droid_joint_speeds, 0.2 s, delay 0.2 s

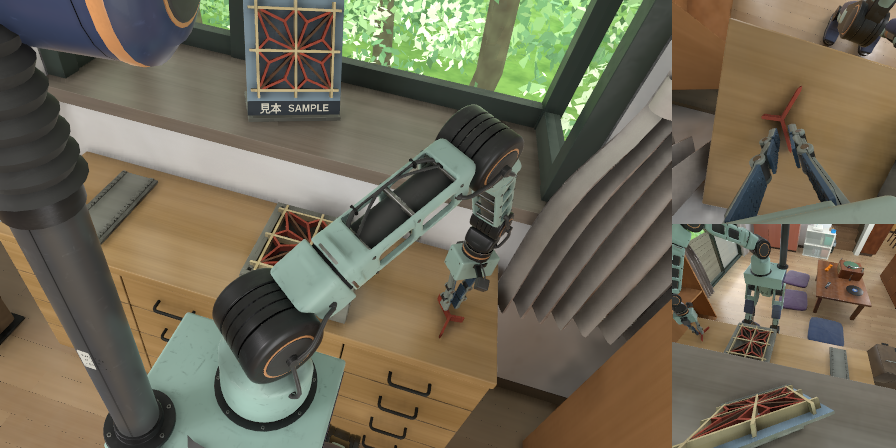R joints 39 58 6 88 -9 35 -58, 481 -312 53, -1 0 -100, -50 86 0, 18. Torso joints 285. Base. Camera -272 -111 934, 71 11 -69, 26 -96 12

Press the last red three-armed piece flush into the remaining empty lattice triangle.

[0.00, 0.08, -0.01, -0.04, -0.01, -0.04, 0.00, 0.87, 0.000, 0.000, 0.000, 0.00]
